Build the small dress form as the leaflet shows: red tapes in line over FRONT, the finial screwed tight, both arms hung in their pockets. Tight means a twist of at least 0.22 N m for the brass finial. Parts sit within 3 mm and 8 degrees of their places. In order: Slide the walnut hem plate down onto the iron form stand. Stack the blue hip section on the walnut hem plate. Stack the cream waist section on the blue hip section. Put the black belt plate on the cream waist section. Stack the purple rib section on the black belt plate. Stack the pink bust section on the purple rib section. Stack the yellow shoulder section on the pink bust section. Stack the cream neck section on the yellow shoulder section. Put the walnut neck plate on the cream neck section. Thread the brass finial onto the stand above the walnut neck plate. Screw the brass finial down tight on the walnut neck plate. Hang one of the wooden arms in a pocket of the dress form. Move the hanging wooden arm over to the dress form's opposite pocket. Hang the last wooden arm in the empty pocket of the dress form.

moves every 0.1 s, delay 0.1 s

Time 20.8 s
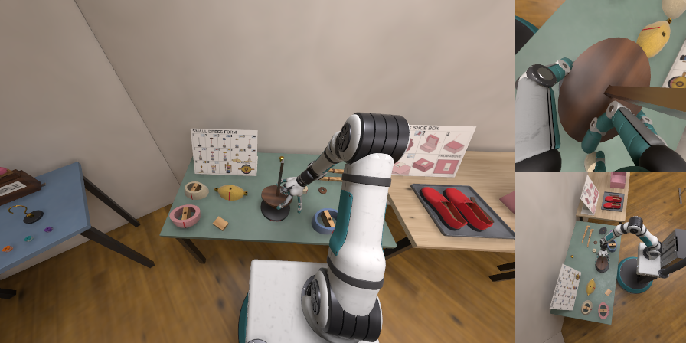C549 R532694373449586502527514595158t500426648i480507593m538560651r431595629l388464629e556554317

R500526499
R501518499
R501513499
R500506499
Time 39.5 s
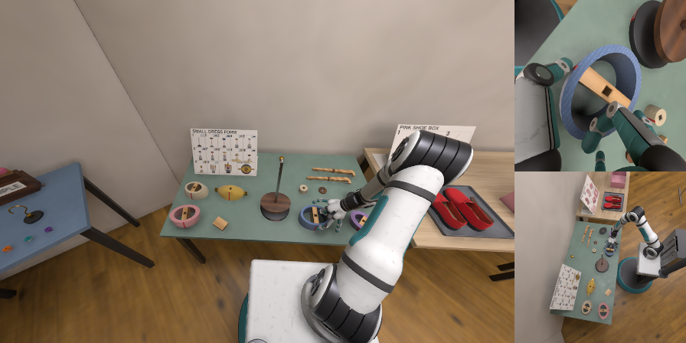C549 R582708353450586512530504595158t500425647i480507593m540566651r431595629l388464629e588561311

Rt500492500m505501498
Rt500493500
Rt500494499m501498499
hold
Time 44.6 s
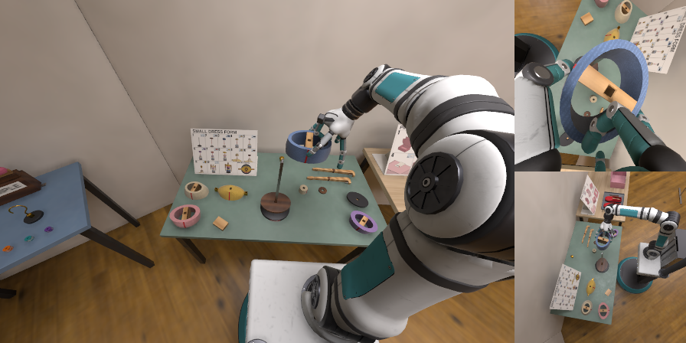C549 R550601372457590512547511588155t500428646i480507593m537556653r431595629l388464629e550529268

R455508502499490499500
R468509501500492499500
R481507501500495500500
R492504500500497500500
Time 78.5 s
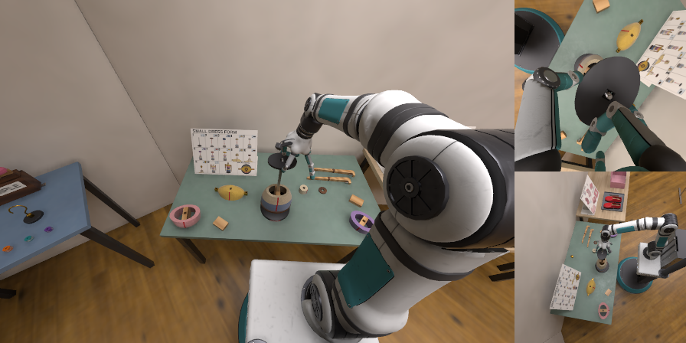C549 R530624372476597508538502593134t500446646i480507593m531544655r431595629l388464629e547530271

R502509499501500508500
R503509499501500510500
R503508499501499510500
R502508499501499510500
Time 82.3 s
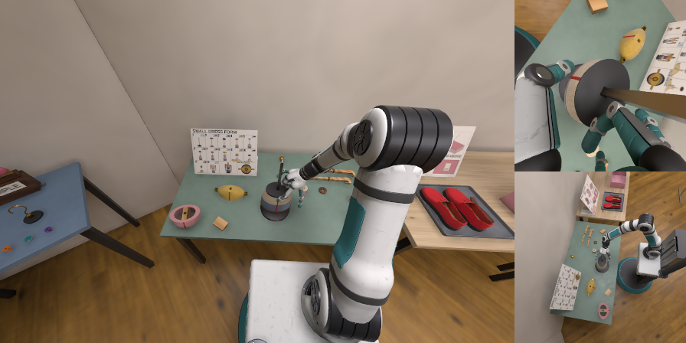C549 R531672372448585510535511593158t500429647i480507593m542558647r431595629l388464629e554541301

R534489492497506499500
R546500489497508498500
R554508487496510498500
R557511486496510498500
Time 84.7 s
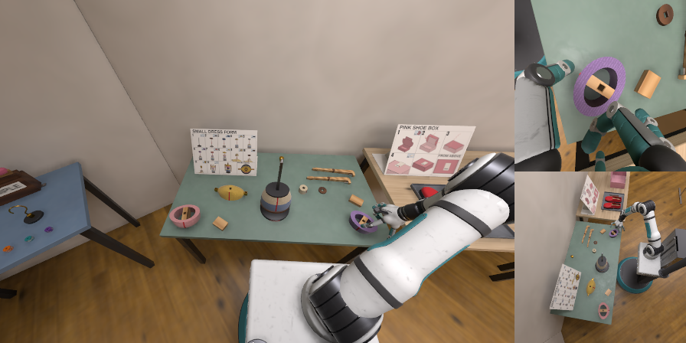C549 R642698342476593527588510547158t500429647i480507593m542558647r431595629l388464629e604560292

R499498500
hold
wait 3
R498499500
hold
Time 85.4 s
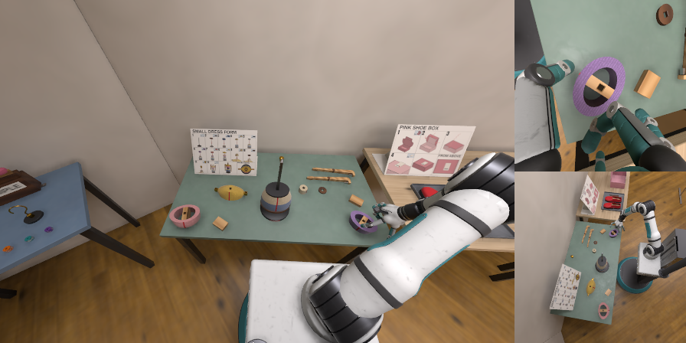C549 R642698342476593527588509547158t500429647i480507593m542558647r431595629l388464629e603559292

hold
R499499499
hold
R499501499
R499506499
R499510498
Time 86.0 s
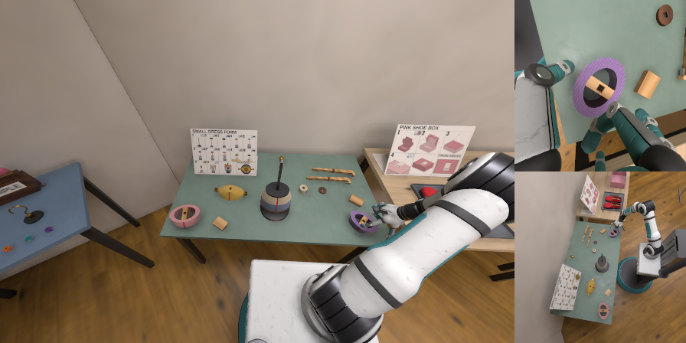C549 R642698342476593527588509547158t500429647i480507593m542558647r431595629l388464629e603559292

R499511498
R499511499500501499500
R499511499
R499511499
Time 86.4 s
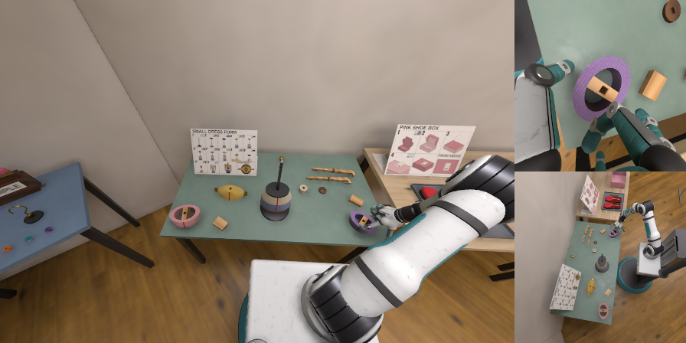C549 R642703342477593527588509546158t500429647i480507593m542558647r431595629l388464629e606563293

R499511499
R499511499
R499511499
R499511499
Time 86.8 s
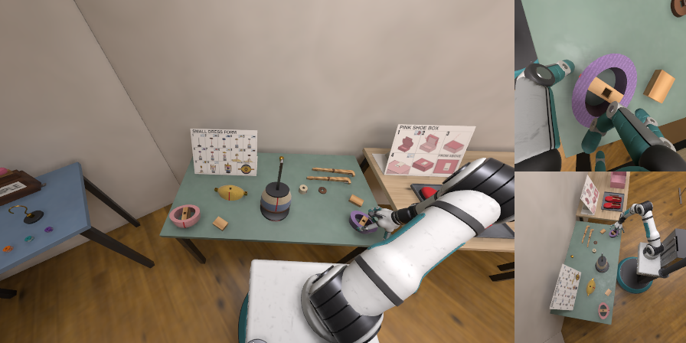C549 R642708342477593527588509546158t500429647i480507593m542558647r431595629l388464629e607565294

R500509499
R499506499
R499502500
hold
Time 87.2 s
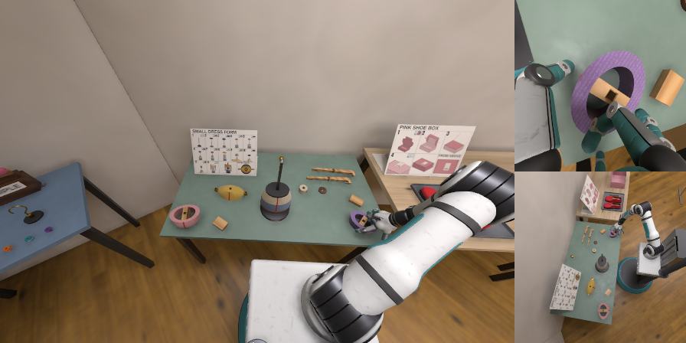C549 R642712342476593527588509546158t500429647i480507593m542558647r431595629l388464629e609568295

hold
R500499499
hold
Rt500512500m494492500
Rt500514500m489485501
Rm496494504
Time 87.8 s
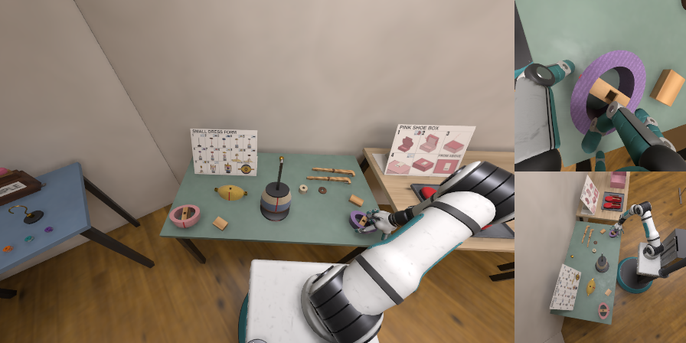C549 R642712342477593527588509546154t500431647i480507593m541556647r431595629l388464629e609569295

Rm496494503
Rm495494503
Rt500503499m495494503
Rt500506499m495494503
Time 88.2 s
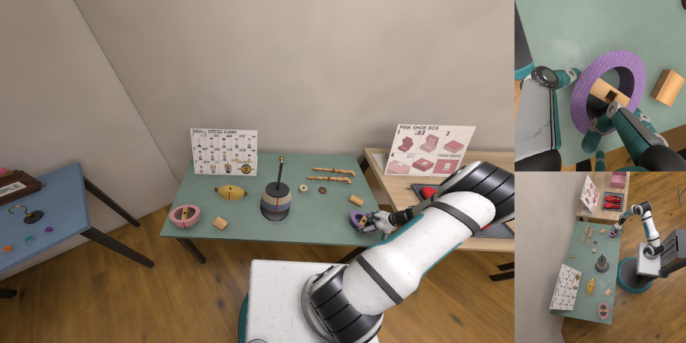C549 R642712342477593527588509546140t500442647i480507593m534547651r431595629l388464629e609568295

Rt500508498
Rt500509498m496494502
Rt500509498m496493502
Rt500508500m495491502
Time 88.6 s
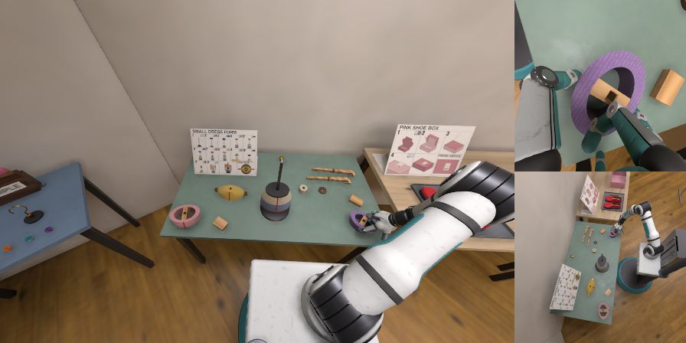C549 R642712342477593527588509546138t500445645i480507593m534548654r431595629l388464629e609568295

hold
hold
R499491500
R498481500
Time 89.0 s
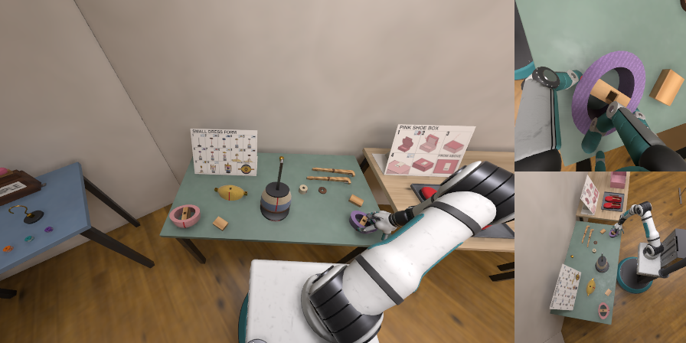C549 R642712342477593528588508546138t500445646i480507593m534548655r431595629l388464629e609567295

R495468502500499500500
R490457503500497501500
R483450507500495501500
R474448511500493500500
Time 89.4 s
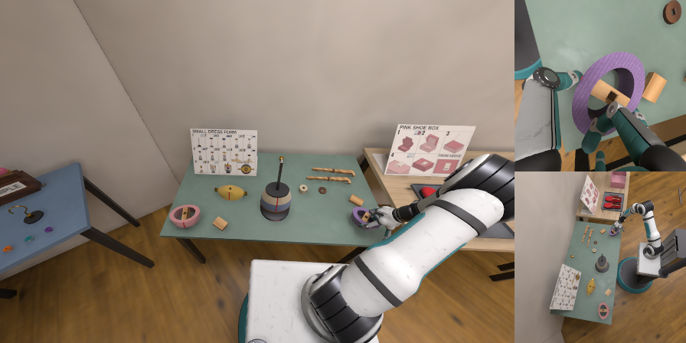C549 R640700343476593527588509547138t500446646i480507593m533549655r431595629l388464629e603560293

R468449514500492500500
R465450514500491501500
R464451513500491501500
R464452513500491501500
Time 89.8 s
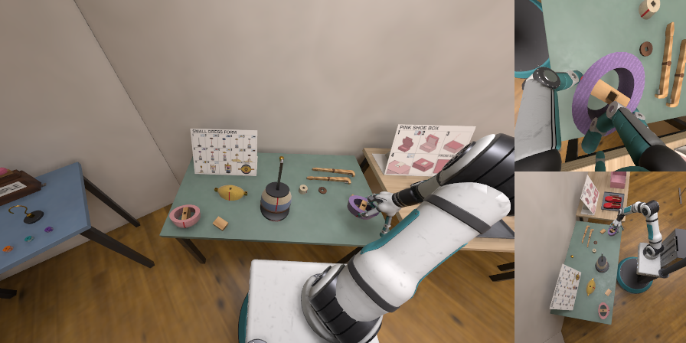C549 R628679348473593524582509557138t500446646i480507593m533549655r431595629l388464629e589547289

R464453513500492501500
R463453512500492500500
R463453512500492500500
R462453512500492501500
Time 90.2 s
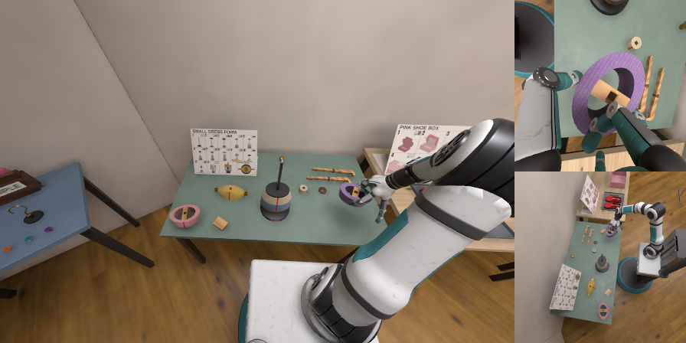C549 R612659354471594520574509566138t500446646i480507593m533549655r431595629l388464629e574537284

R462453512501493501500
R462453511501493501500
R461454510500493501500
R461455510501493501500
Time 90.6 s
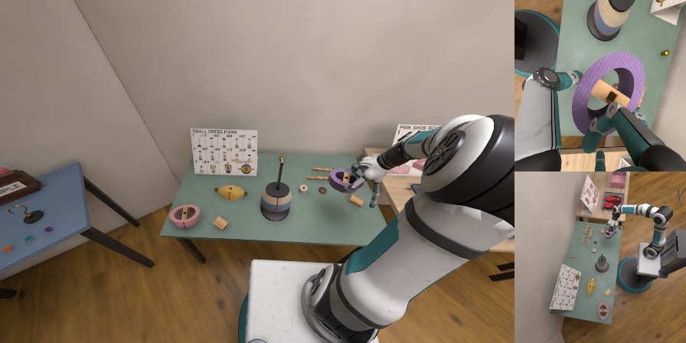C549 R596639359469593518567508574138t500446646i480507593m533549655r431595629l388464629e562532276

R460455509501493501500
R458456508501494501500
R456459508501494501500
R455461508502493501500
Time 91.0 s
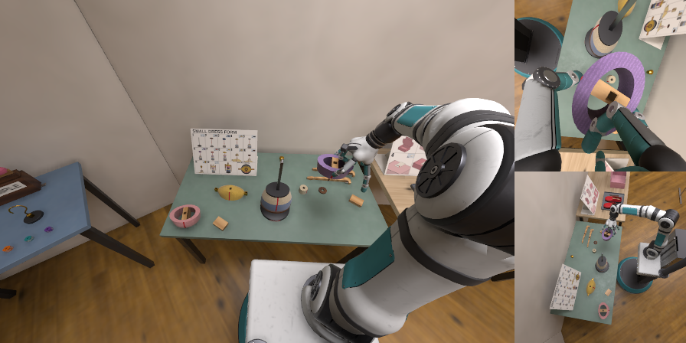C549 R578620363468593515559508580138t500446646i480507593m533549655r431595629l388464629e553529268

R453465508502492502500
R450469508501492503500
R446477509501492502500
R445485509501492502500
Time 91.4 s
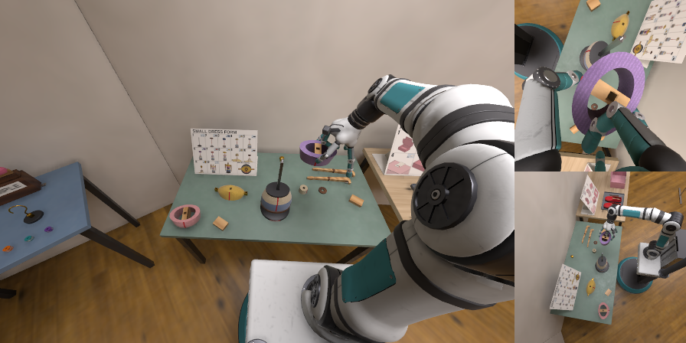C549 R555604368464593513549507587138t500446646i480507593m533549655r431595629l388464629e549529263

R448496507500491501500
R456504506499491500500
R469508505499493499500
R481508503499496499500
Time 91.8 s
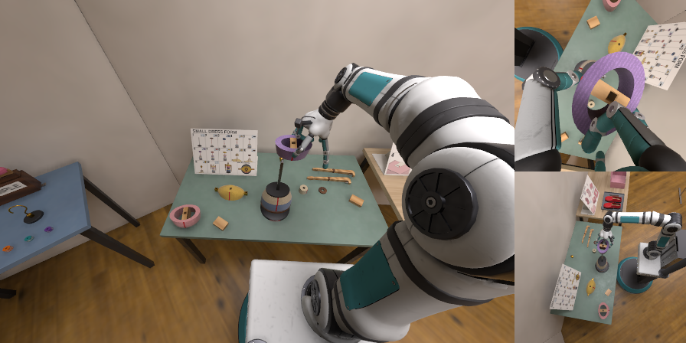C549 R536602370464593508539507592138t500446646i480507593m533549655r431595629l388464629e548529265

R492505500500498499500
R498502499
R500500499
R501500499500500501500
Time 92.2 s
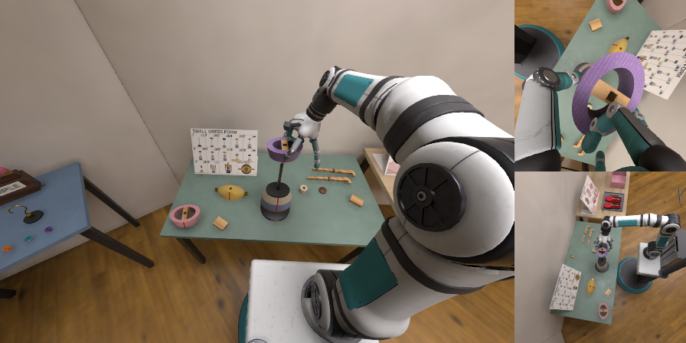C549 R530605371465594506535507593138t500446646i480507593m533549655r431595629l388464629e548529267

hold
hold
hold
hold
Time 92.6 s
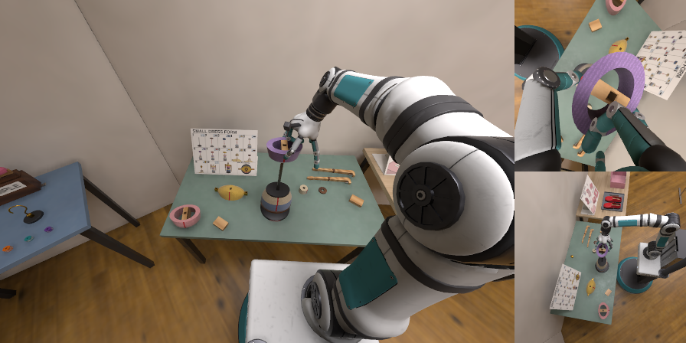C549 R530605371465593506535508593138t500446646i480507593m533549655r431595629l388464629e548529267

hold
R502499498
hold
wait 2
R502505499
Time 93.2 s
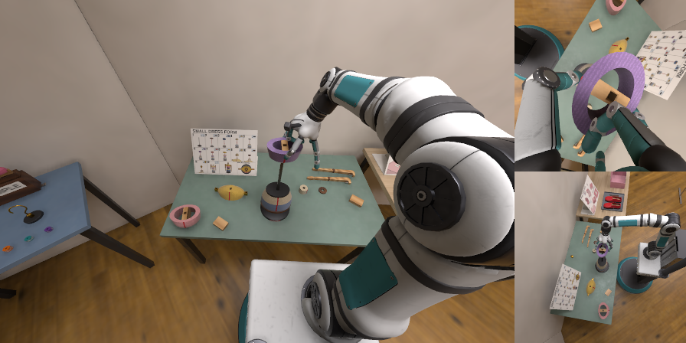C549 R530606371465593506535508593138t500446646i480507593m533549655r431595629l388464629e548529267

R502510499501500501500
R501513499
R501512499501500501500
R501512499
